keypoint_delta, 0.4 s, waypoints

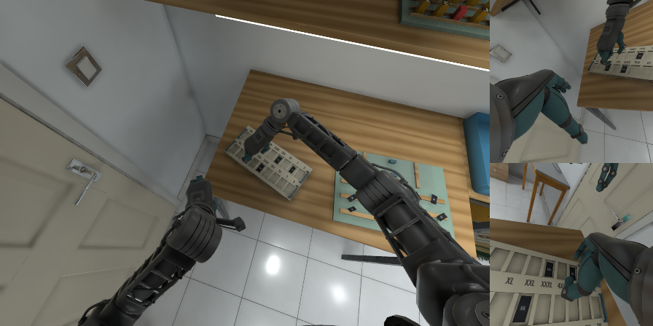R 43 696 331, 0 100 0, -86 1 -51, 27, tips 16 17 106, 16 76 108, 6 43 74, -10 40 65. L -101 577 129, 0 100 0, 27 0 -96, 96, tips 15 12 123, 21 -106 124, 4 -106 125, -13 -107 122. Base. Head -15 66. Camera 757, 0 92 40, 100 0 0

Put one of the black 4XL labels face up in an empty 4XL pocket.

R555492478500501471496500526t500500500i500500500m500500500r500500501 L500500500 B500500500
